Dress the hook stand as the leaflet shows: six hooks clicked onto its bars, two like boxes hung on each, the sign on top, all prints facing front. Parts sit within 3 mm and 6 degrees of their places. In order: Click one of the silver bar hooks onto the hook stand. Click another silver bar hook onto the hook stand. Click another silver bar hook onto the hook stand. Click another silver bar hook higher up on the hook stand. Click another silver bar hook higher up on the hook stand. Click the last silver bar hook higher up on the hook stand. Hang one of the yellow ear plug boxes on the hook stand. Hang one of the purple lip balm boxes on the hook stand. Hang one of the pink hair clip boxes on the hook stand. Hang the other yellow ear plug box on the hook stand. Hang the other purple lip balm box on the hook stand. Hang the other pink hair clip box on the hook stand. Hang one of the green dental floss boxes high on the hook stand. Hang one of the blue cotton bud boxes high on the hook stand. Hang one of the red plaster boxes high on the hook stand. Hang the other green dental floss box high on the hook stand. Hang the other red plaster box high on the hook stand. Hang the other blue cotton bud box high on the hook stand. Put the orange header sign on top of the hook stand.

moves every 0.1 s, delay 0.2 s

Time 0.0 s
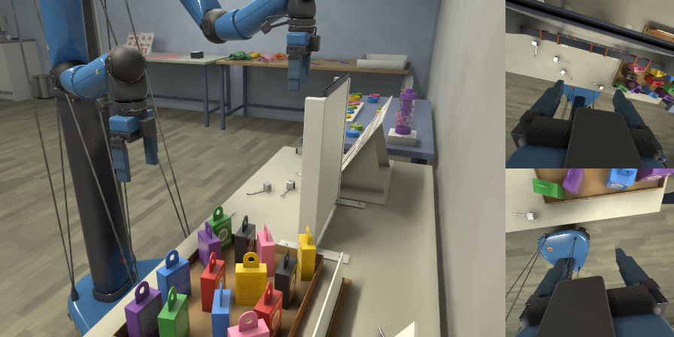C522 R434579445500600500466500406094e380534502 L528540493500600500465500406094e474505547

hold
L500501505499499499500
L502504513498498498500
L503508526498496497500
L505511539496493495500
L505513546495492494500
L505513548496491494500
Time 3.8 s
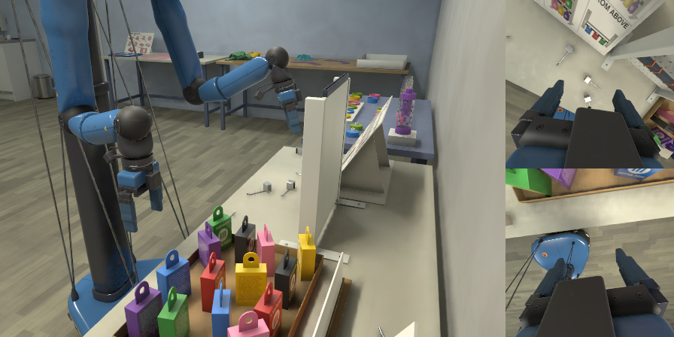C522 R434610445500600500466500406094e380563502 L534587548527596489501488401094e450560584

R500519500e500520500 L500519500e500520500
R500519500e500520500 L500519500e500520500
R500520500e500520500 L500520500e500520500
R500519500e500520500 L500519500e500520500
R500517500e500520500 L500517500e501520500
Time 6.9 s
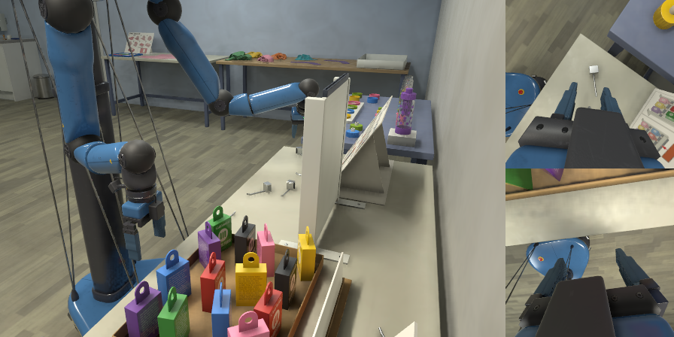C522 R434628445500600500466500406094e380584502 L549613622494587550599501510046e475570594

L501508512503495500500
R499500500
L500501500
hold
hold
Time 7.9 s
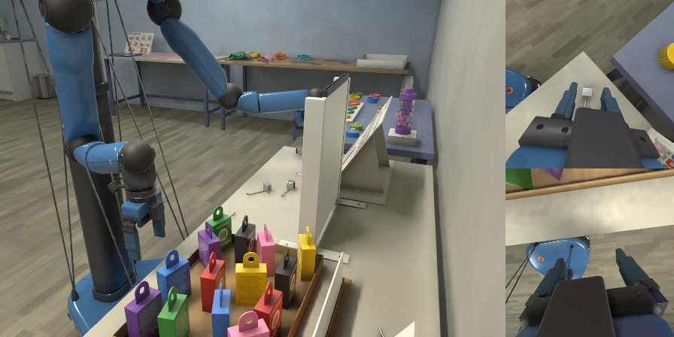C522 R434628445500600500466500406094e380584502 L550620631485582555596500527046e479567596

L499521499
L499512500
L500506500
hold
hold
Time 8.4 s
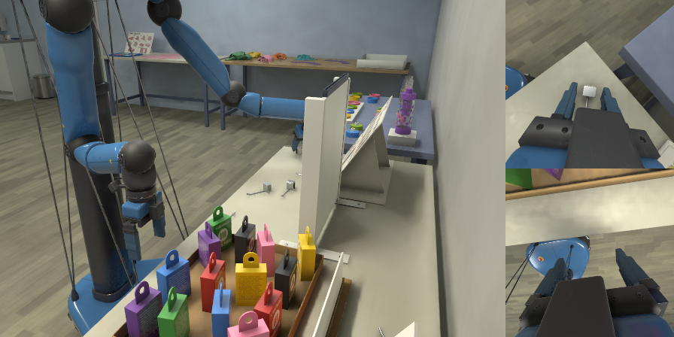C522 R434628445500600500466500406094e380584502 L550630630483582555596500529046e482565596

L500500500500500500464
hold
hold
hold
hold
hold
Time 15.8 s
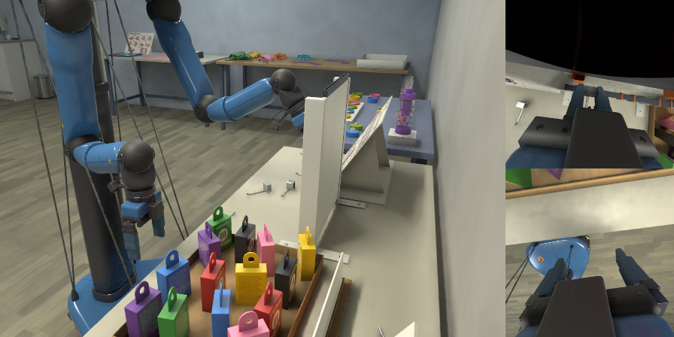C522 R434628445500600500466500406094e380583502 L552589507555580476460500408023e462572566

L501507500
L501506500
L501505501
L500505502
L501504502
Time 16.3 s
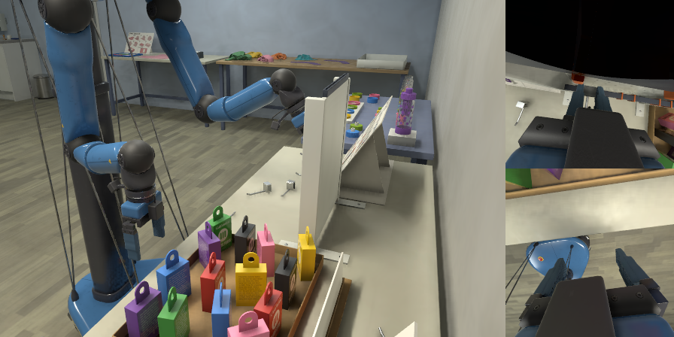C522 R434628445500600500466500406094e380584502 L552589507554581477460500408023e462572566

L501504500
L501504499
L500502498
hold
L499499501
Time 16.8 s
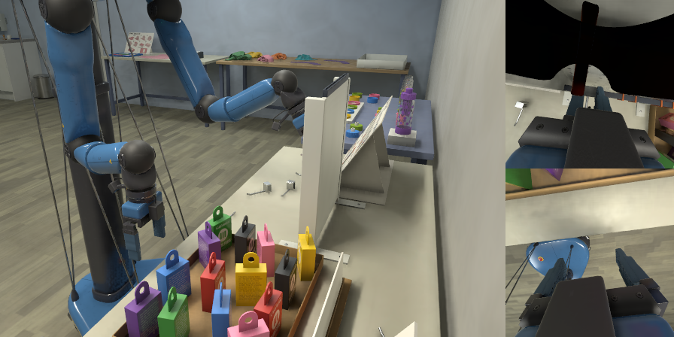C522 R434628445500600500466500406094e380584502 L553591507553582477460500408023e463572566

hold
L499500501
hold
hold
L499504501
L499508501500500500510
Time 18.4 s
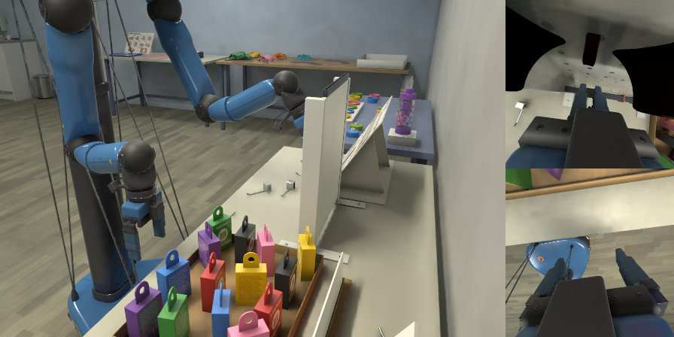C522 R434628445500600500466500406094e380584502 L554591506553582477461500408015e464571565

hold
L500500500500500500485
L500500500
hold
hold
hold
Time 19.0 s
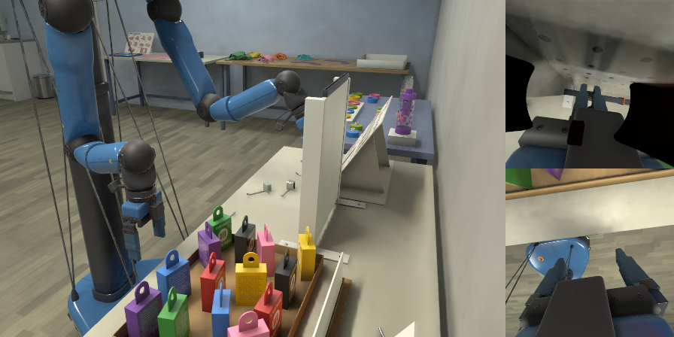C522 R434628445500600500466500406094e380584502 L555591506553582478461500408000e464571565

L500503500
L499506500
L499507500
L499509500
L499513500
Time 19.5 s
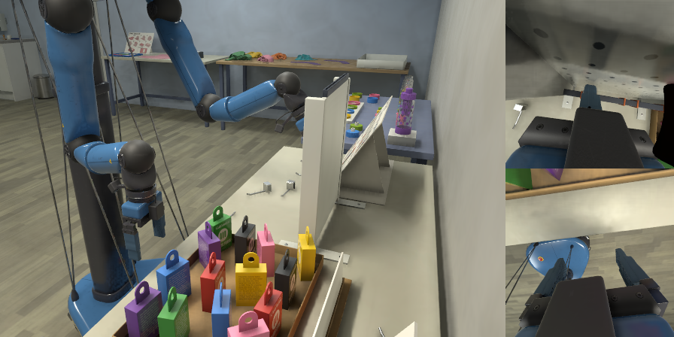C522 R434628445500600500466500406094e380583502 L555592506554581477461500408000e464571565

L499516501
L499516501
hold
hold
R510499507501495499460 L496502502
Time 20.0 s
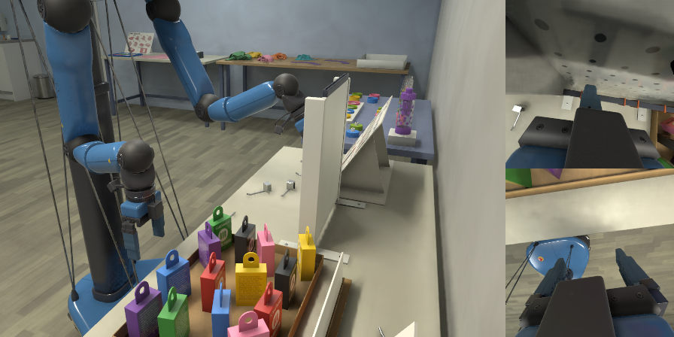C522 R434628445500600500466500406094e380583502 L555592506555580477461500408000e463571566

R519498515501488498460 L493489504
R529497524501481496460 L489476509500500502500
R536495533502476494460 L485469516499498502500
R540494538502474493473 L489468526499496502500
R541494539502474492500 L498468533498494503500
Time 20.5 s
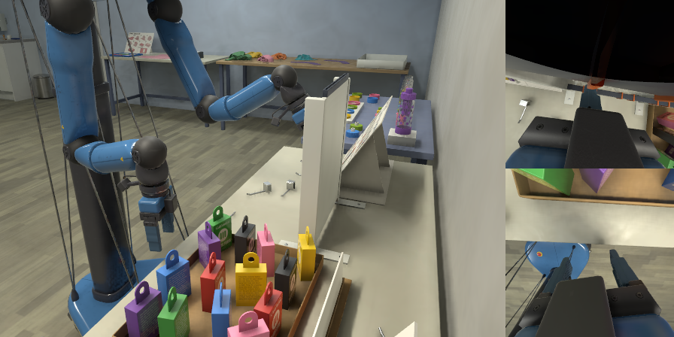C522 R446627455505600503492503400059e380584500 L550584510553582477462499408000e463572566

R541495539503475492500 L506470536497493503500
R541495538503477492500 L512470535497493503500
R541494539503478492500 L517470532496493501500
R540493540503479492500 L520470527495494499500
R539494540504481492500 L518474522496496498500
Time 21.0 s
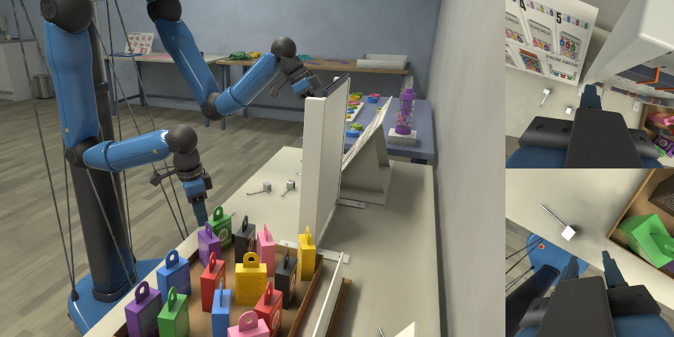C522 R466624474515598510534504406046e383584495 L553568527552583479472493404000e467571569

R539494540504482492500 L515479517497498498500
R539493540504483492500 L511486511498498498500
R539492540505485493500 L507491506
R539492540505486493500 L503496502
R538493541505487493500
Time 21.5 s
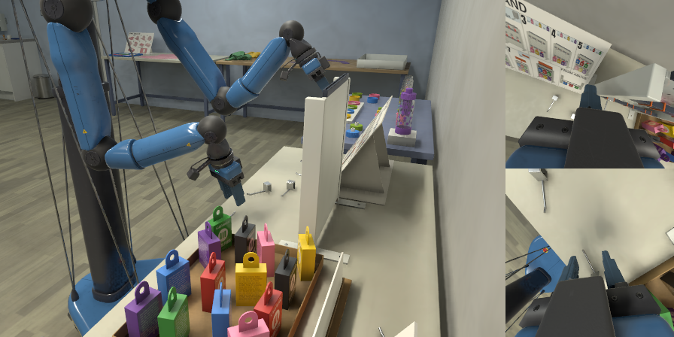C522 R490620498524594524566503425046e399584492 L561557536556580477478488403000e476566572

R537493541505488494500 L500500500
R538492541505490495500
R538492541506491495500
R537492541506491495500
R537493540506492495500
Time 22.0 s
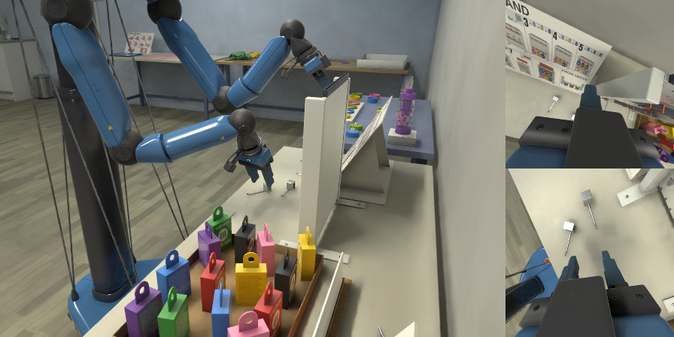C522 R511617520526589538581501442046e417580494 L562557536556580477478488403000e477566572

R536494539506494496500
R532498534505495497500
R526502528504497497500
R517504518503498498500
R509505509
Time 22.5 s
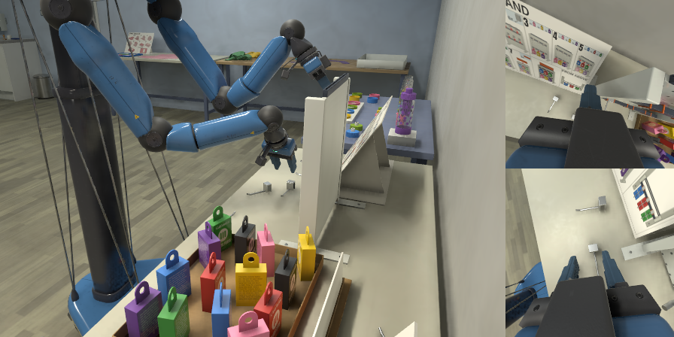C522 R529615540527583549587500451046e434572500 L562557536556580477478488403000e477566572

R503504503
hold
hold
hold
hold
R501510500500501500500
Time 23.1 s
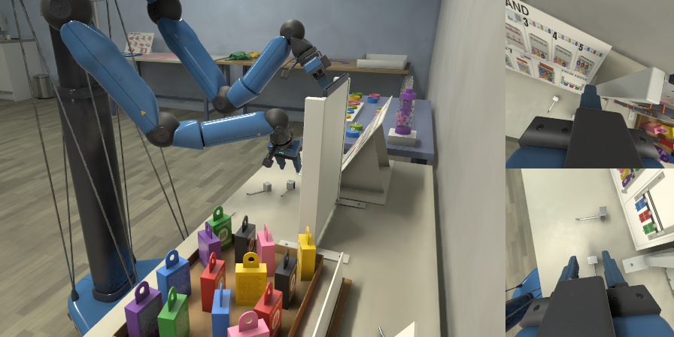C522 R531617542527582550588500452046e437571500 L562557536556580477478488403000e477566572

R502520500
R502525500500501500500
R501526499
R500521500
R500513500
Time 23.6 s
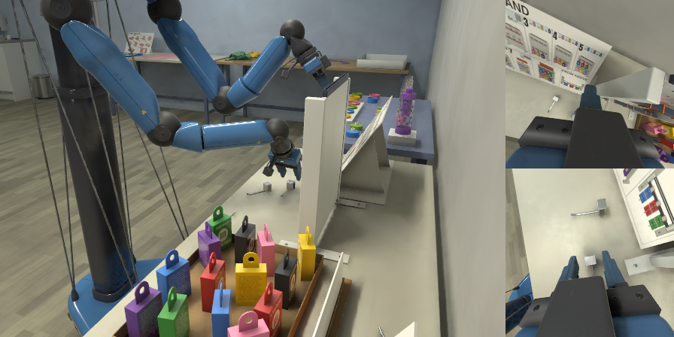C522 R532627542528582550587501451046e437570501 L562557536556580477478488403000e477566572

R500506500
hold
hold
R500499500500500499464
R499500500
R499500500
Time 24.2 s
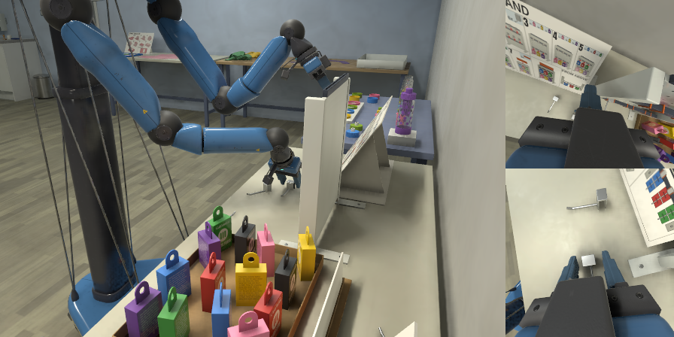C522 R532631542528582550587500451046e438570501 L562557536556580477478488403000e477566572

hold
hold
hold
hold
hold
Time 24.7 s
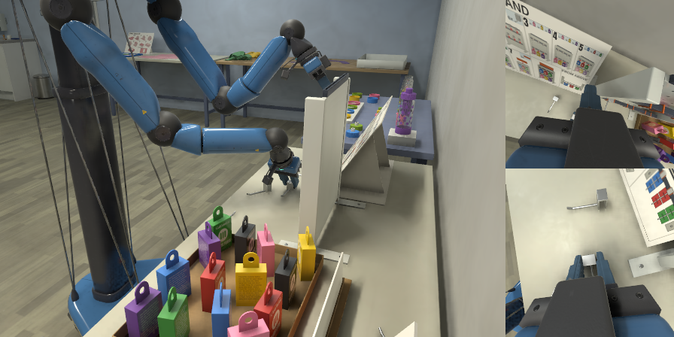C522 R532631542528582550587500451024e437570501 L562557536556580477478488403000e477566572

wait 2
R500491499499501500500
R499481497498502500500
R494472488495508502500
R490466476492517504500
R491466469492523506500
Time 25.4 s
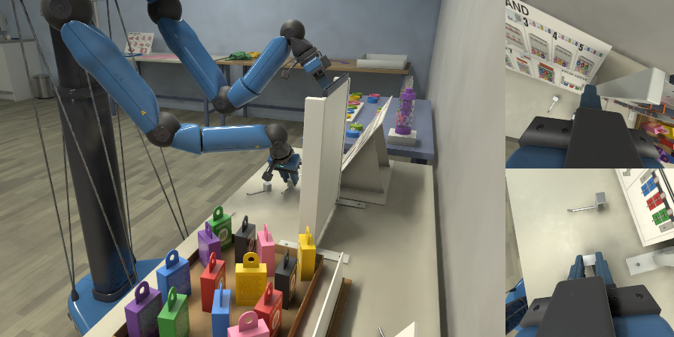C522 R532627542529582548586499450024e436571501 L562557536556580477478488403000e477566572

R493470467494526506500
R496473466496528505500
R497475466497529504500
R499475467498529502500
R501475467498529500500
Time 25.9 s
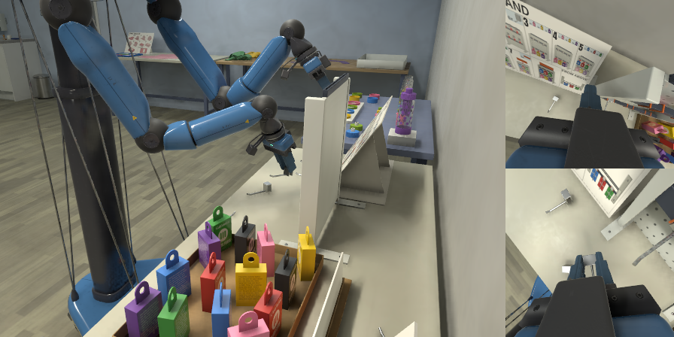C522 R528608524537590522553499415024e429575499 L562557536556580477478488403000e477566572

R504475467499529498500
R506475467499528496500
R508475468500528494500
R509475468500528492500
R511477468500526492500
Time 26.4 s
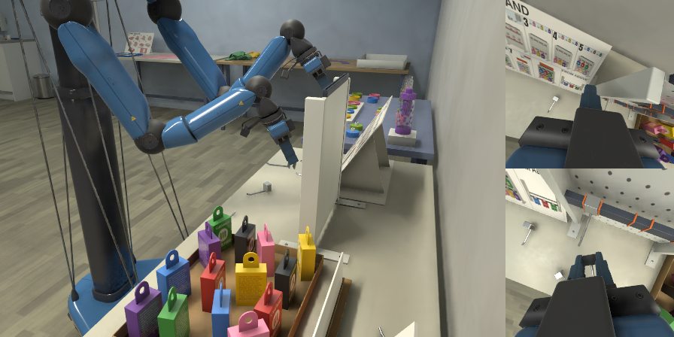C522 R529595506545589498502496400024e430574498 L562557536556580477478488403000e477566572

R513481470500523492500
R516490476500516493500
R518499483500509496500
R515503490
R510504495
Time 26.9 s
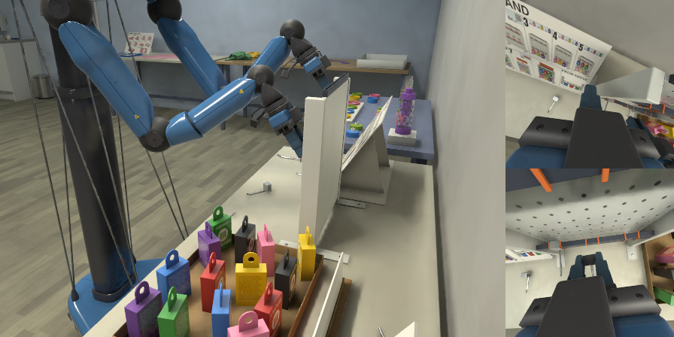C522 R536586490552582478462500408024e435572497 L562557536556580477478488403000e477566572

R504503498
hold
R500499500
hold
hold
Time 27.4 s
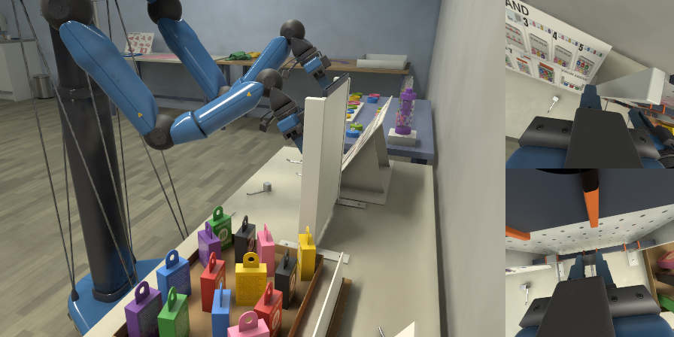C522 R540588488552582477460500408023e436571496 L562557536556580477478488403000e477566572

hold
R502499499
R504500499
R505500498
R505500498
R505501498
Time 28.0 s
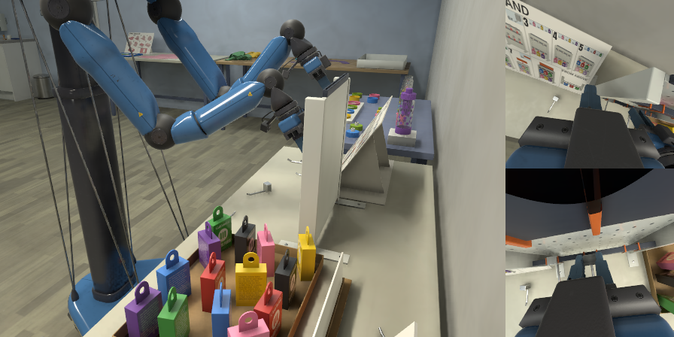C522 R541588488552582477460500408023e437570496 L562557536556580477478488403000e477566572

R504501498
R503501499
R502502500
R500502500500500499500
R499501498
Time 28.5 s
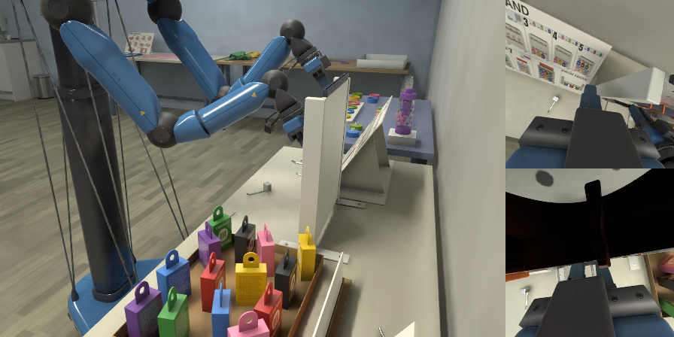C522 R544588487552582477460500408023e439569496 L562557536556580477478488403000e477566572

hold
R500501499
R500503500
R500504501
R500504501
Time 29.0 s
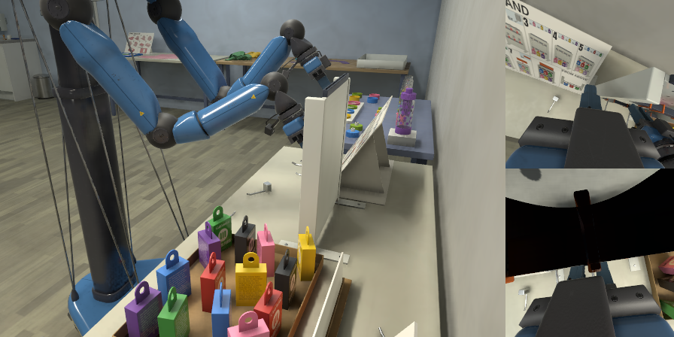C522 R544589486553582477460500408023e438570495 L562557536556580477478488403000e477566572

R500504501
R500504500
hold
hold
hold
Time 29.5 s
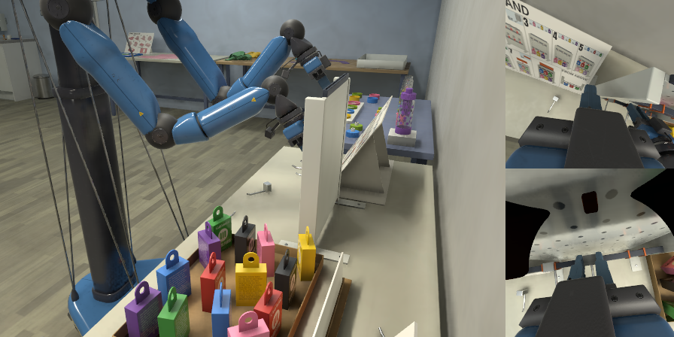C522 R544592486553582477460500408023e438570496 L562557536556580477478488403000e477566572

R500501500500500500510
R500502500500500500508
R500499500
R501495499500500500492
R504495498
R507497497
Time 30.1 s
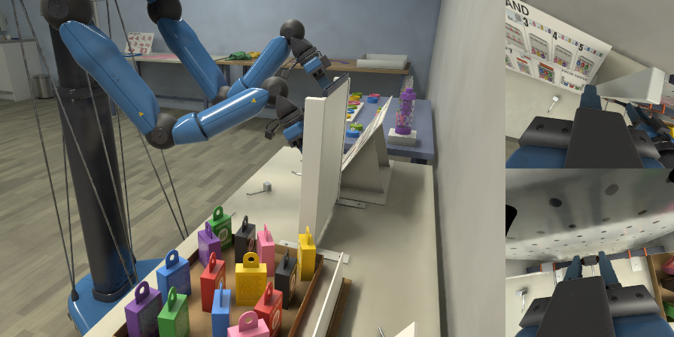C522 R544591486553582477460500408033e438570495 L562557536556580477478488403000e477566572

R505498498
hold
hold
R499500500500500500485
hold
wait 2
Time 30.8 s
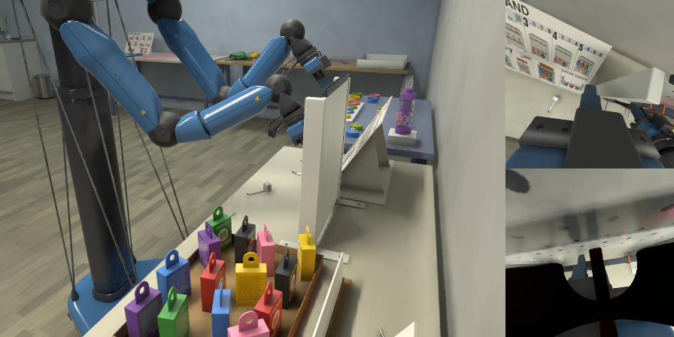C522 R546591485553582477460500408015e440569495 L562557536556580477478488403000e477566572

R500499500
hold
R500501500
R500505500
R500507500
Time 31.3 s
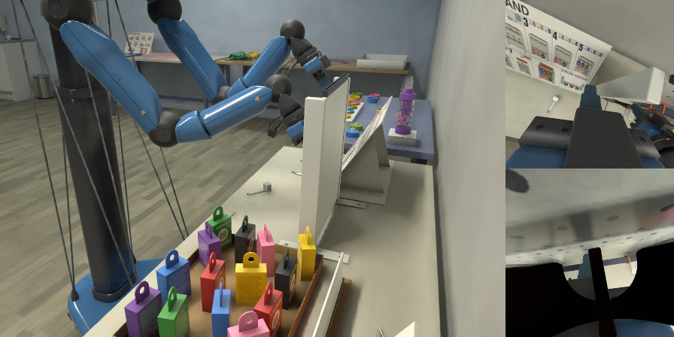C522 R546591485553582477460500408000e440569495 L562557536556580477478488403000e477566572

R500506500
R500510500
R499514500
R499516500
hold
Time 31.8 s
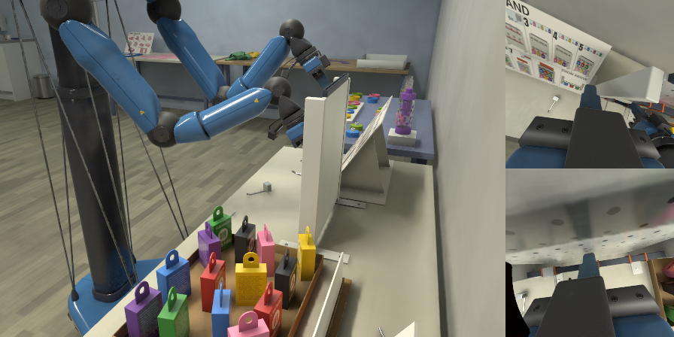C522 R546592485554581477460500408000e439569495 L561556536556580477478488403000e477566572

hold
R497501501 L501492500498500497500
R492488502 L499479501497500493500
R485480501501501502500 L495464503495500489500
R478480496502503502500 L490453504494501487500
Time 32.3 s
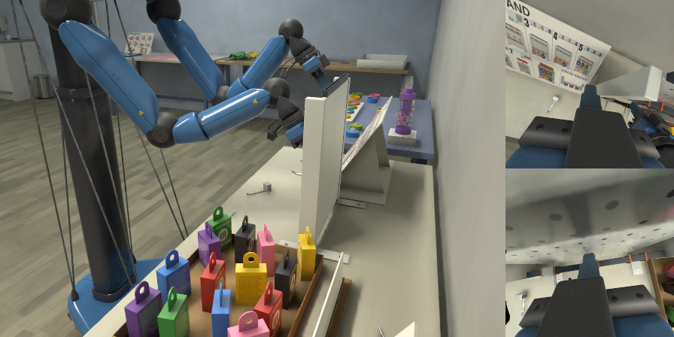C522 R546592485554581477460500408000e439569495 L561555537557578476477487403000e476566573

R473489482504506504500 L488455504495501487500
R472498467505508506500 L491463503495500489500
R474504458506509507500 L496476501496500493500
R475507456506510507500 L499486500498500496500
R477508455506510507500 L500494501
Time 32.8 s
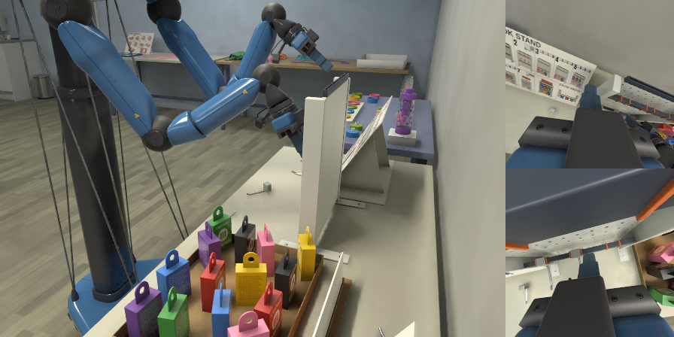C522 R532585476545586478452503413000e435572490 L557532539573560468473482405000e477566573

R478507455506510507500 L499498501
R479506455506510506500
R482506454505510504500
R485506453505510503500
R487506452505510503500
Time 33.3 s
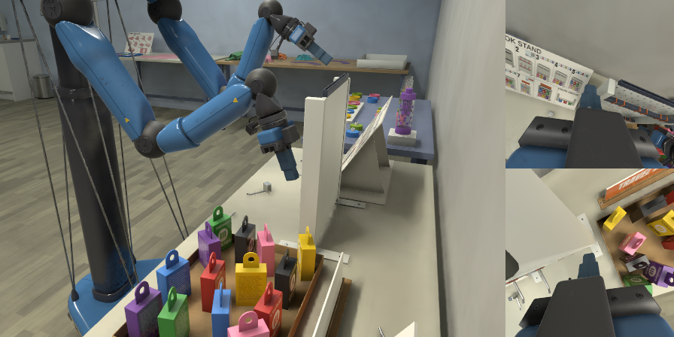C522 R520590451531593482436506424000e434571479 L556530539575558468473482405000e477566573

R488506453504510503500
R489505455504509503500
R491504461504507502500
R493503469503506501500
R495502479501504500500
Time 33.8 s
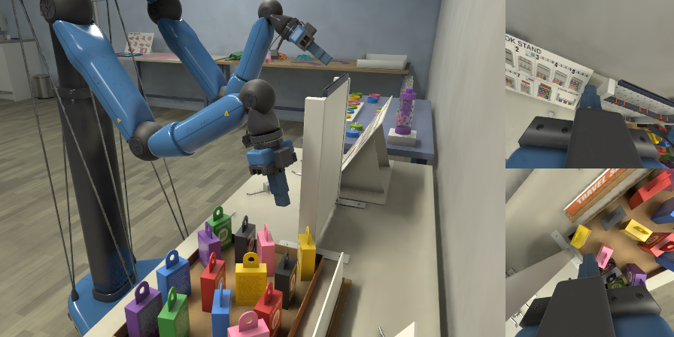C522 R514593428523596485423509436000e435568470 L557530539575558468473482405000e477566573

R497501488501502500500
R498500495
hold
hold
hold
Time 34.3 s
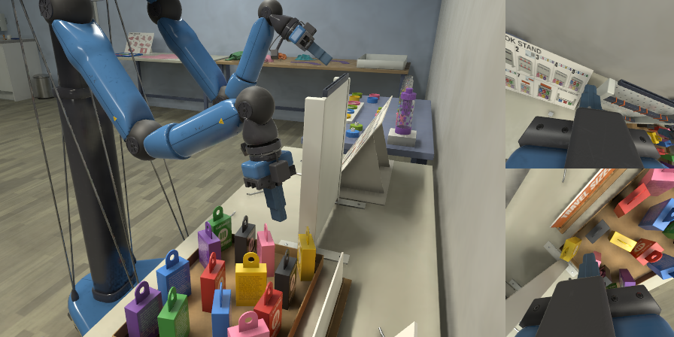C522 R511594417521597488420510442000e435566464 L556530539575558468473482405000e477566573

hold
B503498502
B508495506
B513491510
B518487513
B523484516
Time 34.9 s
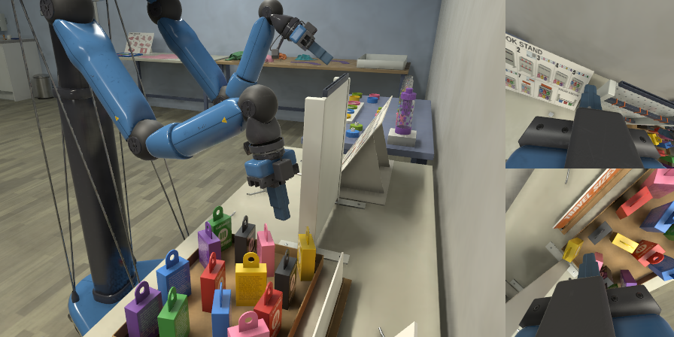C522 R514593417522597487420510441000e437566463 L558530539575558468474482405000e478566572

B527481518
B529480520
B531479522
B532478523
B532478523
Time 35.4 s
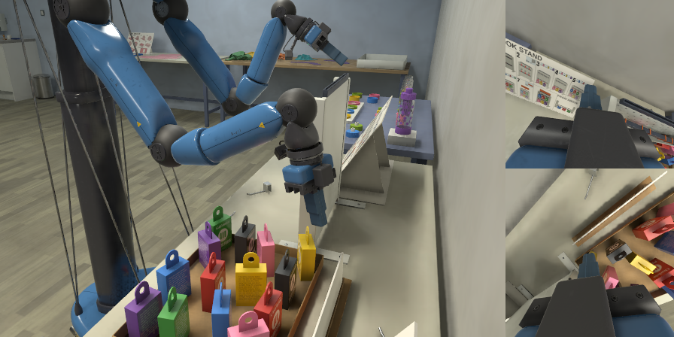C522 R535594411523597489425510435000e456566451 L570530536577558474481482403000e488566563

B530479522
B528480520
B526482519
B522485516
B517488513
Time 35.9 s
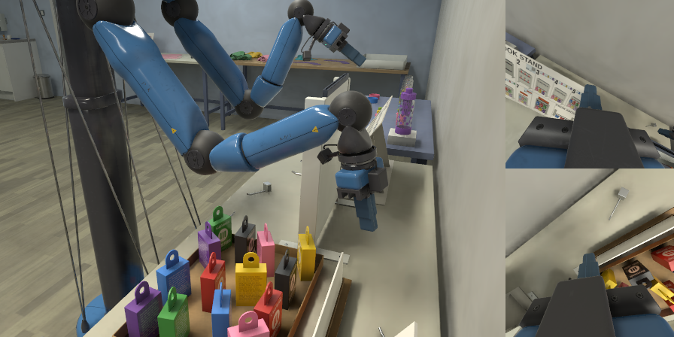C522 R558594407523597491431510429000e475566441 L582530535579558481489482402000e498566555

B513491509
B508495505
hold
hold
hold
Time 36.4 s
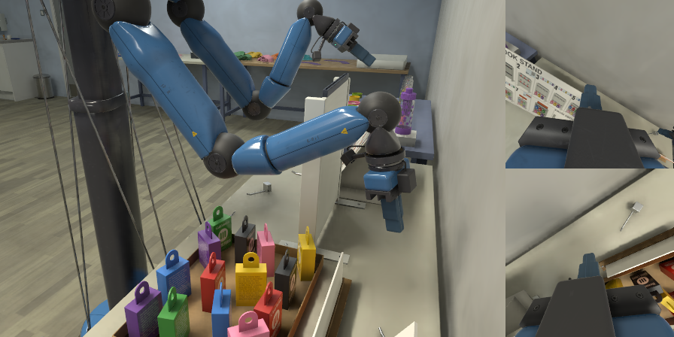C522 R567594407523597492433510427000e483566438 L587530534579558483492482402000e502566552

hold
hold
hold
hold
hold
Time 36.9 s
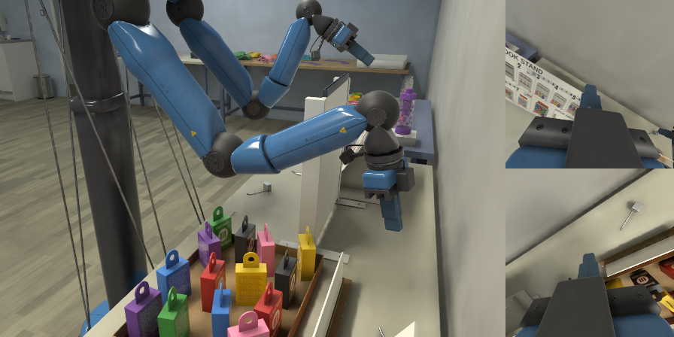C522 R566594407524597492433510427000e483566438 L587530535580558483492482402000e502566552

hold
R498503493498505500540
R498508483496511500540
R496513471494518499540
R493517461492524499540
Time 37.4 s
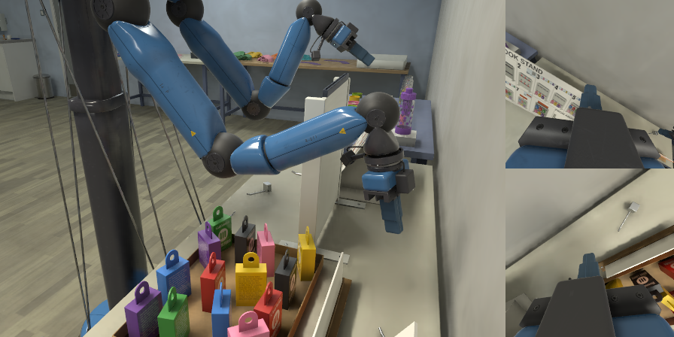C522 R566595403523597487427508432000e482566437 L587530535580558483492482402000e502566552

R491519455489527498532
R491519454487526498500
R490521453486524497500
R490522453485522497500
R491522461487517498500
